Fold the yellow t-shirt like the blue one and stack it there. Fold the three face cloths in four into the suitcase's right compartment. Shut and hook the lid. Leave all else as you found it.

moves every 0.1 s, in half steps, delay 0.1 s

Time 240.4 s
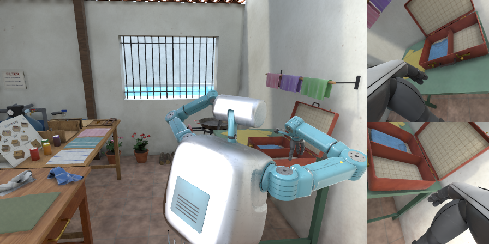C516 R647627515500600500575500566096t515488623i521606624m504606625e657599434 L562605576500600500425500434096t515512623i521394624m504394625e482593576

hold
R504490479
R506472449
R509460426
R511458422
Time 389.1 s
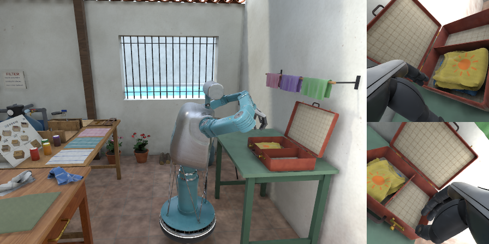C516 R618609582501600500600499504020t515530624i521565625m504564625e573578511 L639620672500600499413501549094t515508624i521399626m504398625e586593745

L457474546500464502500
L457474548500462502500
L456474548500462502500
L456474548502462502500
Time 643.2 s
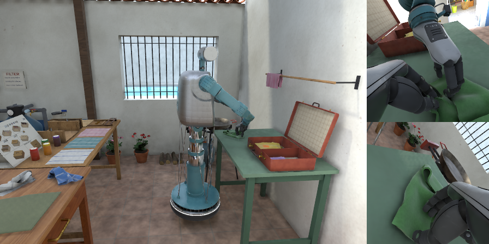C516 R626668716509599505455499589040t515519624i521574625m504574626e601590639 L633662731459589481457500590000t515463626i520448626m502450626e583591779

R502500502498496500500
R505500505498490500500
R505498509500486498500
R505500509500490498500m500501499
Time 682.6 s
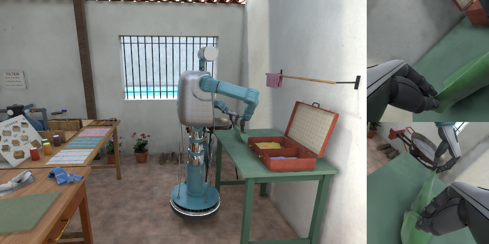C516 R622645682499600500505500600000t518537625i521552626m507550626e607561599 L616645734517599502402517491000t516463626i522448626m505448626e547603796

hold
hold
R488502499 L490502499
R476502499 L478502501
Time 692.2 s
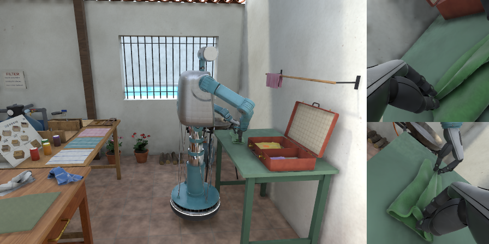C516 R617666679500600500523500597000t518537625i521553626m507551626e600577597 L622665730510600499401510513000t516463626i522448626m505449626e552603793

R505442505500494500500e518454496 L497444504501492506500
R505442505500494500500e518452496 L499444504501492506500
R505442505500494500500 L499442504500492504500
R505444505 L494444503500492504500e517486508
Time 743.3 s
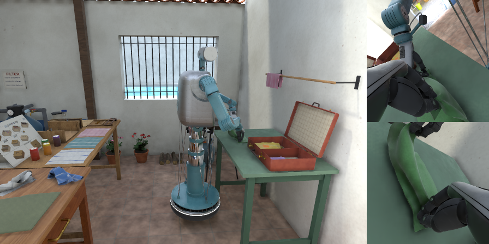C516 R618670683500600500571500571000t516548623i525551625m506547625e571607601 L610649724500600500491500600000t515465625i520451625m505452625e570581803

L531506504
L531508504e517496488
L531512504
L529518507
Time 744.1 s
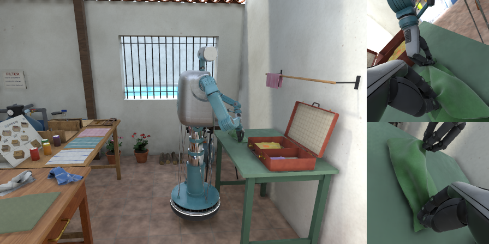C516 R618670683500600500571500571000t516548623i525551625m506547625e570607601 L623655725500600500491500600000t515465625i520451625m505452625e576583797

L525522503
L519522504
L515522504
L515522504
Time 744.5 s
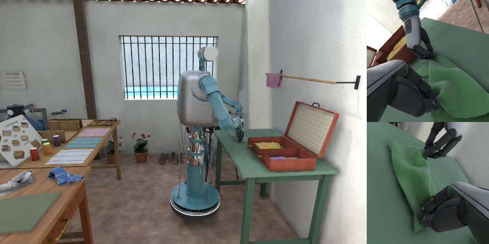C516 R618670683500600500571500571000t516548623i525551625m506547625e570607601 L628660726500600500491500600000t515465625i520451625m505452625e578585793

L517522504
L517520504
L510512501
hold
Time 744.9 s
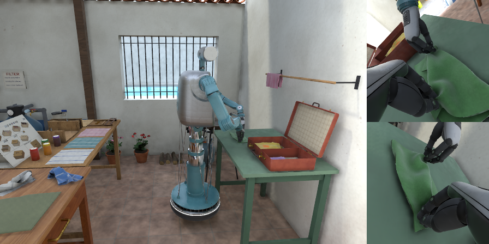C516 R618670683500600500571500571000t516548623i525551625m506547625e570607601 L631664727500600500491500600000t515465625i520451625m505452625e579588789

hold
hold
R500490500 L502504502
R500476500 L502510502
R502468500 L502512500
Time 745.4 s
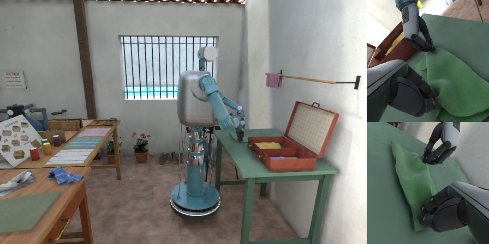C516 R618668683500600500571500571000t516548623i525551625m506547625e571607601 L631665727500600500491500600000t515465625i520451625m505452625e579588788

R504466503 L500510500
R515470508 L500510500
R526474515 L502510500
R533476520t502518491i495487494m499495497 L502510500
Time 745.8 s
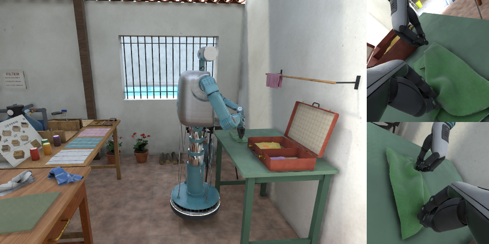C516 R620662684500600500571500571000t516548623i525551625m506547625e573606601 L631667727500600500491500600000t515465625i520451625m505452625e579589787

R531478520 L502508502
R520486512
Rt501512494i497489495m499497498 L500502500
R500500500t500505497i498494497m499500499
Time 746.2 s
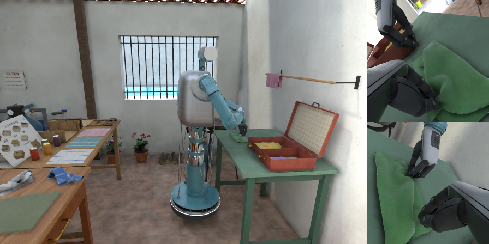C516 R625658688500600500571500571000t515548623i523553626m505547624e577605604 L632668727500600500491500600000t515465625i520451625m505452625e579590786

Rt500498500i499499500m498503501
Rt500498500i500499500
Rt509502499i501508502m499508504
Rt532514491i505545500m497532509
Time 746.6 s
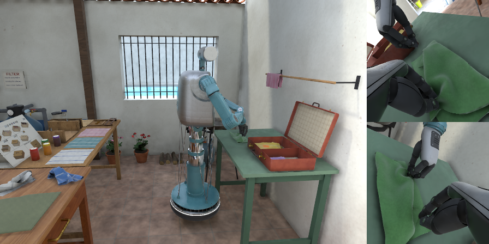C516 R625658688500600500571500571000t515546623i522555626m503548624e577605604 L632668727500600500491500600000t515465625i520451625m505452625e579590786

Rt543528478i508572485m498571502
Rt535539465i503572469m501586481
Rt510543459m503564473
Rt500530470m503534475
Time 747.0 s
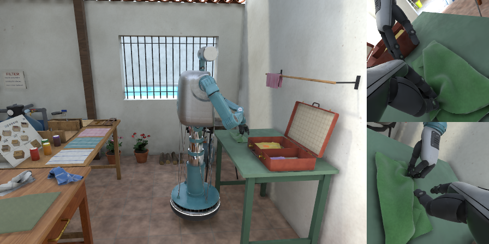C516 R625658688500600500571500571038t562579596i528633608m502632621e577605604 L632668727500600500491500600000t515465625i520451625m505452625e579590786

Rt492516485i499502498m501508493
Rt496503499i496493508m500497503
Rt498488510i491463525m500455520
Rt492472514i491431527m501411502
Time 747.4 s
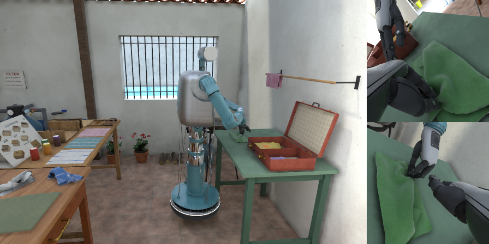C516 R625658688500600500571500571024t556601576i525636605m503645612e577605604 L632668727500600500491500600000t515465625i520451625m505452625e579590786

Rt479459508i495421514m502408463
Rt470457497i498449502m502446448
Rt477471494i501473496
Rt487483497i501491498
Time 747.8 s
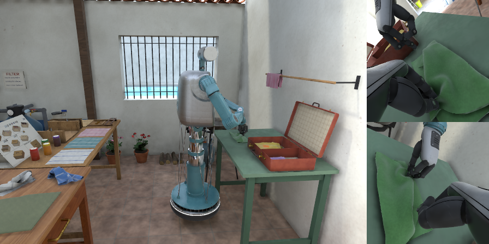C516 R625658688500600500571500571000t531556585i516555627m505544581e577605604 L632668727500600500491500600000t515465625i520451625m505452625e579590786

Rt493494497i501494498m501500497
Rt497497499i500497499
Rt498498499i500498499 L500502500
Rt499500499i500501500 L500504500
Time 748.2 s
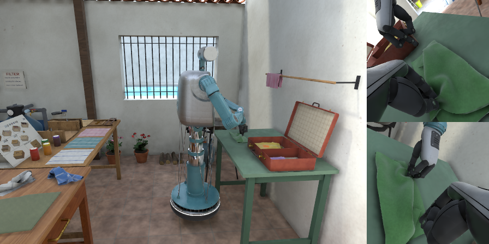C516 R625658688500600500571500571000t522544581i517547624m506543575e577605604 L632668727500600500491500600000t515465625i520451625m505452625e579590786

Rt499500499
Ri500502501 L500502500
L500504500
hold
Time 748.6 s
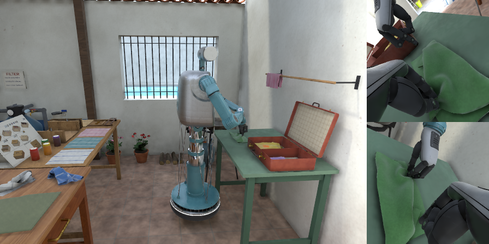C516 R625658688500600500571500571000t521544580i518546624m507544575e577605604 L632669727500600500491500600000t515465625i520451625m505452625e579590786

Ri499501500
hold
hold
R514510514 L500502500
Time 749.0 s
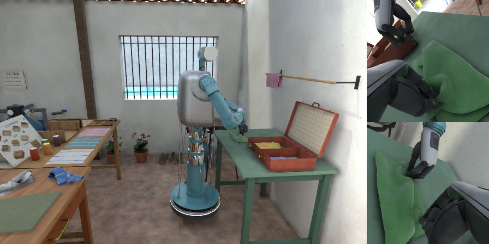C516 R625658688500600500571500571000t521544580i518546624m507544575e577605604 L632669727500600500491500600000t515465625i520451625m505452625e579590786

R528520529i500502501 L500504500
R533524536
R530526535500502500500
R521534522
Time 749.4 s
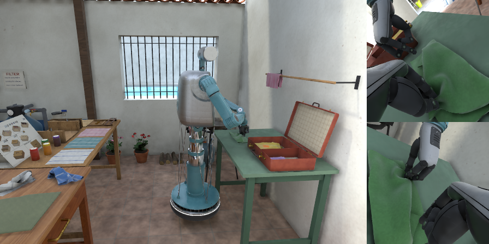C516 R630662693500600500571500571000t521544580i518547624m507544575e580606610 L632669727500600500491500600000t515465625i520451625m505452625e579590785

R509540511 L500504500
R502528502502500500500
hold
hold
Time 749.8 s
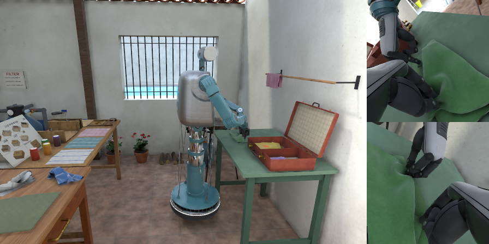C516 R632668695500600500571500570000t521544580i518548624m507544575e580607616 L632669727500600500491500600000t515465625i520451625m505452625e579590785

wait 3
R500502500
hold
R500502500
R500502500
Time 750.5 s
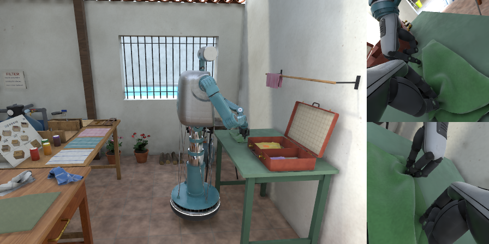C516 R632669695500600500571500570000t521544580i518548624m507544575e580607616 L632669727500600500491500600000t515465625i520451625m505452625e579590785

hold
R500502500
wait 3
R504500498
R507502493
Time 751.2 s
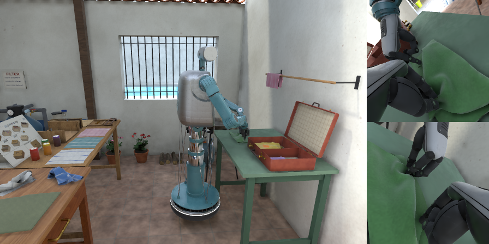C516 R632669695500600500571500570000t521544580i518548624m507544575e580607616 L632669727500600500491500600000t515465625i520451625m505452625e579590785

R511502489
R513504488
R513504488
R513502488498498500500
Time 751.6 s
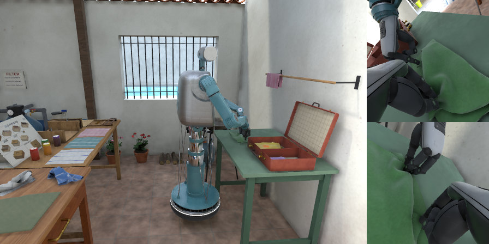C516 R634669693500600500571500570000t521544580i518548624m507544575e581606615 L632669727500600500491500600000t515465625i520451625m505452625e579590785

R511502489
R508502487
R508504485i499501500
R508502485
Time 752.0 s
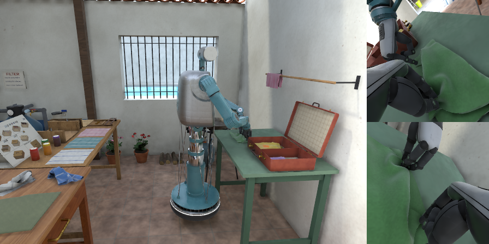C516 R636670691500600500570500571000t521544580i518548624m507544575e582605614 L632669727500600500491500600000t515465625i520451625m505452625e579590785

R506502487
R507500489
R506502487i500502501
R506502487 L500504500
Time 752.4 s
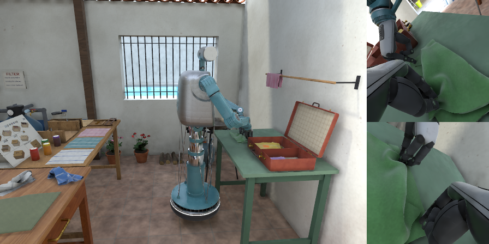C516 R637670688500600500570500571000t521544580i518546624m507544575e582605612 L632669727500600500491500600000t515465625i520451625m505452625e579590785

R504502487
R504502487
R504504485
R504504485
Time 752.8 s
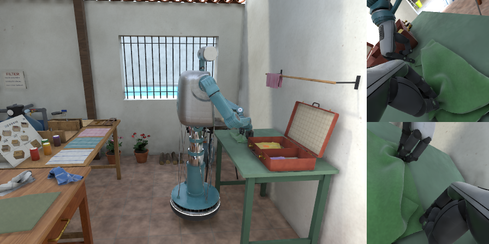C516 R638670685500600500570500571000t521544580i518548625m507544575e582604610 L632669727500600500491500600000t515465625i520451625m505452625e579590785

R504504487
Ri499499500
hold
hold
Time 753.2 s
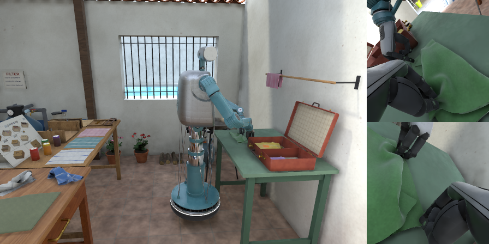C516 R639671683500600500570500571000t521544580i517548625m507544575e582604609 L632669727500600500491500600000t515465625i520451625m505452625e579590785

R500486502
R497474506500502500500
R491480521
R482494534
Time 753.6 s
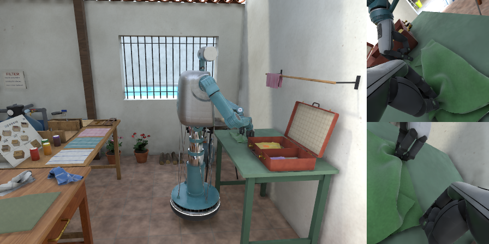C516 R639668683500600500571500571000t521544580i517546624m507544575e582603608 L632669727500600500491500600000t515465625i520451625m505452625e579590785

R477500541i500502501
R478504537
R487512524
R495518509
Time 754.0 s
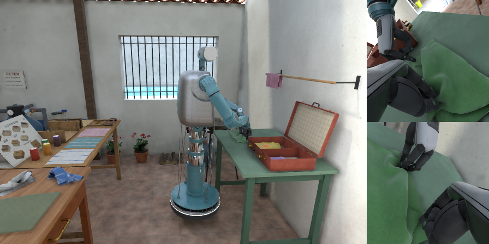C516 R635668691500600500571500570000t521544580i517548624m507544575e581606613 L632669727500600500491500600000t515465625i520451625m505452625e579590785

hold
R500506500
hold
hold
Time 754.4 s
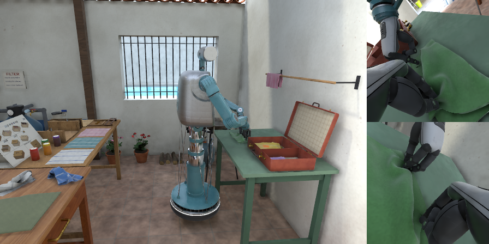C516 R634670692500600500571500570000t521544580i517548625m507544575e581607614 L632669727500600500491500600000t515465625i520451625m505452625e579590785

hold
hold
Ri499500500
R500502498
hold
hold
R500504500
Ri500499500
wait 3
